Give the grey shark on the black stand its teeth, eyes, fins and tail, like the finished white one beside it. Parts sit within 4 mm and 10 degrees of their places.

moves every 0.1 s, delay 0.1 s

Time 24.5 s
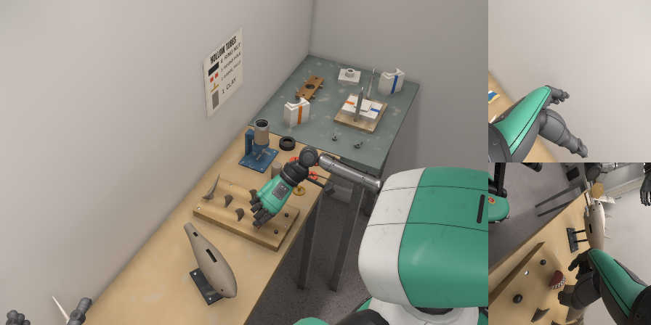C544 R506748452456587522453499412029t515517624i515577625m506544574r490540566l478539560e611717431 L422656333493490599596474504096t515512623i521394624m504394625r487393622l472396602e479734295

R500514500t500503500i500496500m500500499
R500510500t500501500i500499500m500499500
R500507500t500504500i500496500m500500501
Rt500504500m500500501
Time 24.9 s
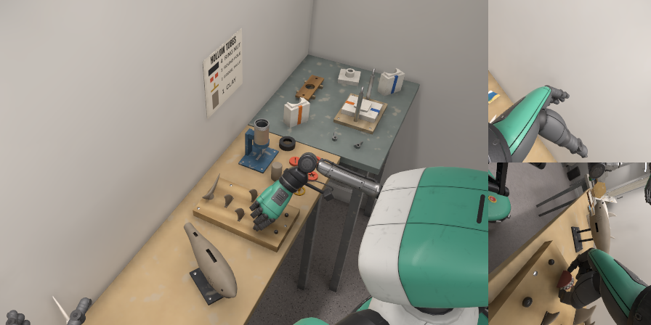C544 R506752452456587522453499412024t515519624i516574625m506543574r490540566l478539560e611718430 L422656333493490599596474504096t515512623i521394624m504394625r487393622l472396602e479734295

Rt500504500
Rt500501500i500499500
Rt501509498i501491498m500500498r500500498l501500499
Rt501515497i501486497m500500497r500500497l501500497
Rt501511498i501489498m500500497
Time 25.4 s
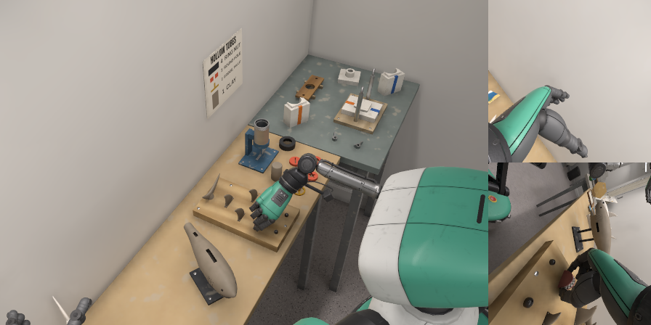C544 R506753452456587523453499412020t515522624i516571625m506543573r490540565l479539559e611718430 L422656333493490599596474504096t515512623i521394624m504394625r487393622l472396602e479734295

Rt501512498i501488498m500500497r500500497
Rm500500497r500500497l501500498
Rt500513497i501487497m500500497l501501498
R501495500t501514497m500500497r500500497l501501498
R501488500i502486497m500500497l500500498
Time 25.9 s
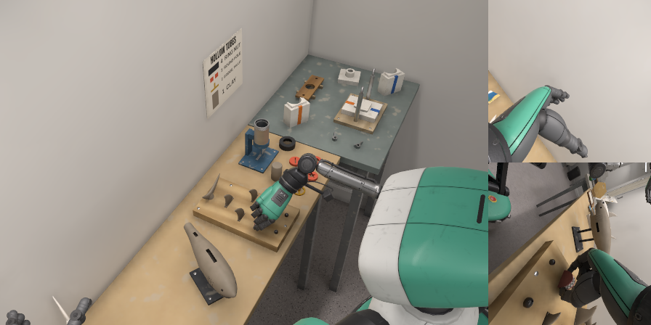C544 R507752452456587522453499412019t515523624i515570625m506544568r490540561l479540555e611718430 L422656333493490599596474504096t515512623i521394624m504394625r487393622l472396602e479734295

R497480501502501501500t501515497m500500497r500501497l500500498
R490478503505503501500m500500497l500500498
R483479501509505502500i502485496m500500497r500501498l500501498
R476483495513507502500t501516496m500501498r500501498
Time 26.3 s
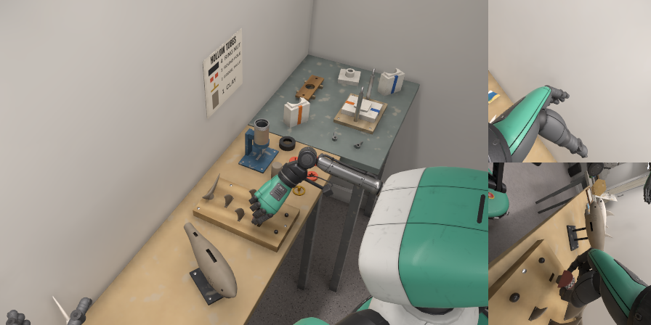C544 R503744453455585530450504413019t515523624i516570625m506544565r490541558l479540552e609716432 L422656333493490599596474504096t515512623i521394624m504394625r487393622l472396602e479734295

R477489485517508503500i501484496m500501498l500501499
R483492476519508504500t501517496i501483496m500501499r499501499l500501499
R491497468519508505500t501520495i502481495r499501499
R497499463519507506500t502521494i504480494
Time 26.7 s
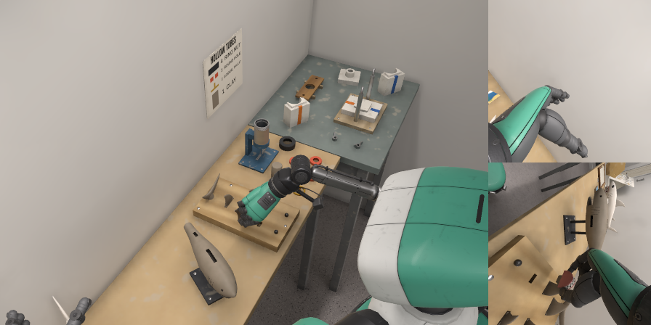C544 R496741446457572554441522423020t515523624i514570625m506545563r490542556l478542551e609718431 L422656333493490599596474504096t515512623i521394624m504394625r487393622l472396602e479734295

R500501459519505506500r500501499
R503501458519504507500
R504502457519503508500
R506502456518502509500
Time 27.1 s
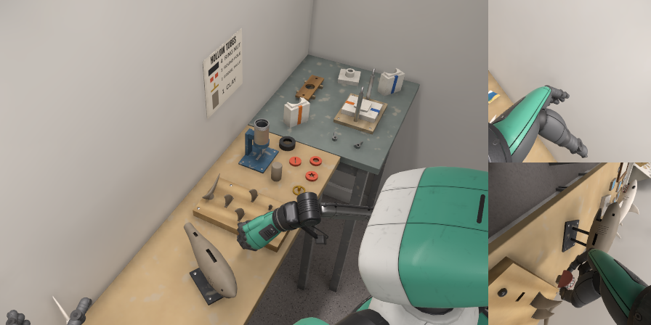C544 R497741430455552573433534434019t515523624i517570625m506545563r490543556l478542551e613724425 L422656333493490599596474504096t515512623i521394624m504394625r487393622l472396602e479734295

R506502456518501510500
R507503457517500512500
R507504457517499513500
R506503458516499514500
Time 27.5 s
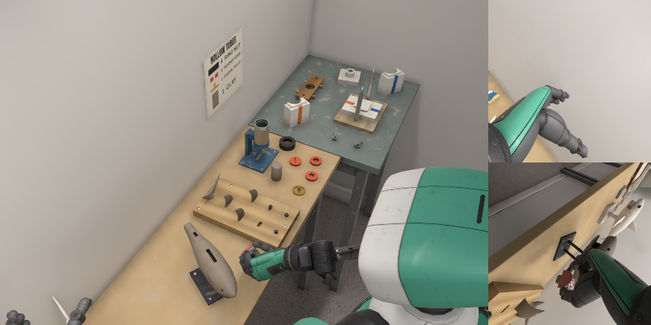C544 R499741413449526582428538442019t515523624i517570625m506545563r490543556l478542551e617733415 L422656333493490599596474504096t515512623i521394624m504394625r487393622l472396602e479734295

R505503459515498515500
R505503460513498516500
R505504461513497516500
R504503461512497517500
